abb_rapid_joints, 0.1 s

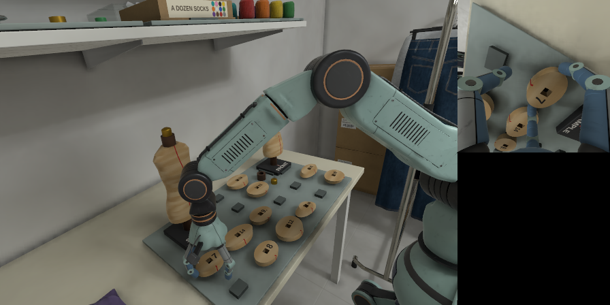R joints -50 36 85 -8 54 49, 335 431 49, -6 -1 -100, 99 9 -6, 85, tips 0 -46 147, 47 23 147, -47 23 147. Torso joints 156. Base. Camera -63 650 569, 72 -55 -41, -64 -76 -10
MoveAbsJ [-49.6,36.4,84.7,-7.9,54.3,48.9], vmax, fine, tool0;
g_MoveTo 85.2;
Set_thumb [0.0,-46.5,146.7];
Set_index [47.3,23.3,146.7];
Set_middle [-47.2,23.0,146.6];
Set_torso [155.7];
Set_base [0.0,0.0,0.0];

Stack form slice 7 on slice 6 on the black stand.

MoveAbsJ [-49.8,35.5,84.4,-7.8,55.6,48.9], vmax, fine, tool0;
g_MoveTo 70.3;
Set_thumb [0.0,-46.3,146.7];
Set_index [36.6,21.1,146.4];
Set_middle [-36.0,20.7,146.3];
Set_base [-0.1,0.1,0.0];
